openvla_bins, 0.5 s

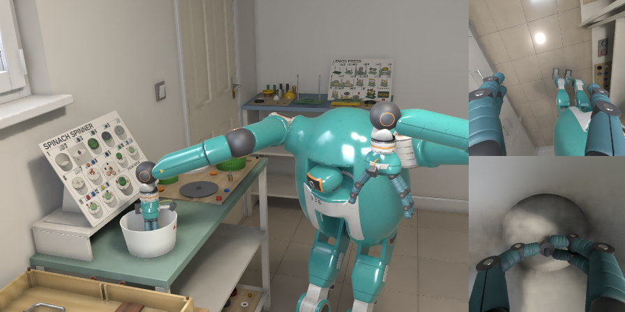R -265 275 1548, 1 95 30, 20 29 -94, 13, tips 0 -17 130, 12 12 130, -12 14 131. L 373 124 1224, 5 94 33, -80 -16 57, 126, tips 0 75 145, 12 -74 147, -12 -74 147. Base. Camera 775, -5 -94 -33

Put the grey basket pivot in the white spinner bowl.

129 134 130 130 128 129 0 128 128 128 128 128 128 128 128 128 128 128 128 128 128 128 255 128 128 128 128 128 128 128 128 128 128 128 128
